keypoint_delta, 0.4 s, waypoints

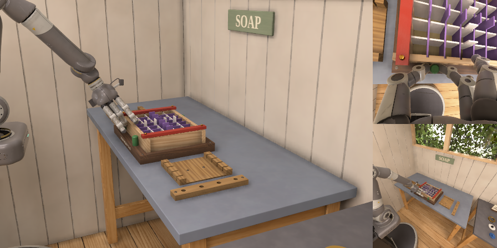R -272 497 1556, 50 87 4, 40 -18 -90, 17, tips 0 -23 175, 30 94 176, 0 18 177, -30 95 176. Base. Camera 575, 0 31 95, 100 2 0

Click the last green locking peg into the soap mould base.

R500509499509497488497502515t500521491i500500501m500470485r500500500 B499500500
